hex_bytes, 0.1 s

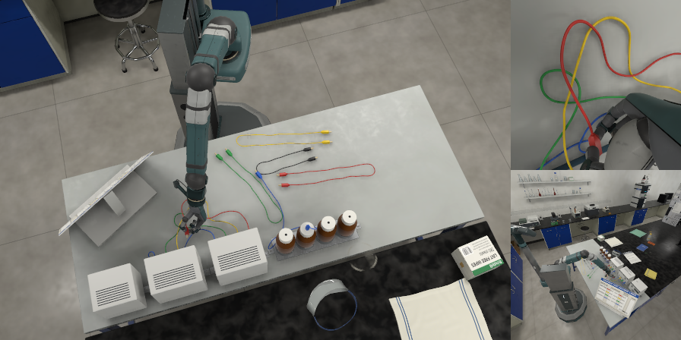R -311 1888 593, -53 39 -75, 56 83 3, 3, tips 17 34 107, 19 58 108, 6 45 62. Base. Camera 1943, -3 91 41, 100 3 0

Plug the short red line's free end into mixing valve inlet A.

79D8248767D379A759FFF80580D7F58047F27FA800800800800800800
